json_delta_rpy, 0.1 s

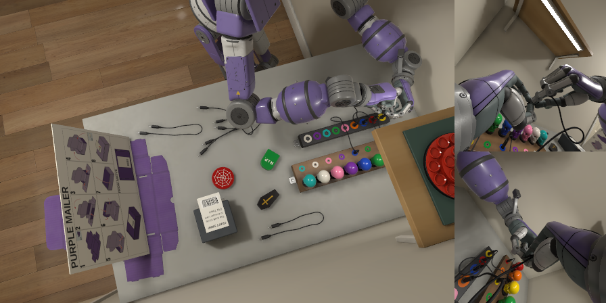R 544 -116 217, 54 3 -84, 45 83 32, 0, tips 14 36 124, 17 56 126, 6 44 66, -10 41 58. L 556 -122 201, -38 -92 -13, -82 39 -41, 0, tips 17 -35 107, 19 -55 108, 6 -46 62, -10 -43 56. Base. Camera 349 -693 1181, -12 20 -97, 83 56 1

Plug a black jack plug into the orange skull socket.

{"right": {"middle": {"middle_x": 0.0, "middle_y": 0.1, "middle_z": -1.5}}}
